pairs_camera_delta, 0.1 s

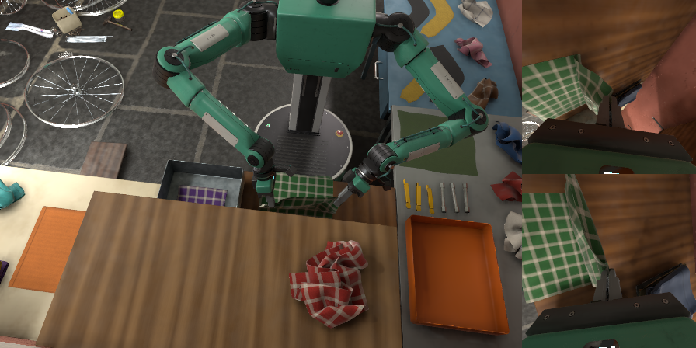R 36 95 1231, 19 76 62, -14 64 -75, 3. L 259 95 1229, -61 71 37, -10 39 -92, 2. Base. Camera 1277, -1 -47 -88

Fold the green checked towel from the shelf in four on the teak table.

R: position x=-2 y=+18 z=-12 rotation rx=+1.2 ry=+0.8 rz=-0.4 grip=+2 | L: position x=-3 y=+17 z=-14 rotation rx=+3.4 ry=+0.7 rz=-1.3 grip=-2 | base forward=+0 left=+0 turn_left=+0.0
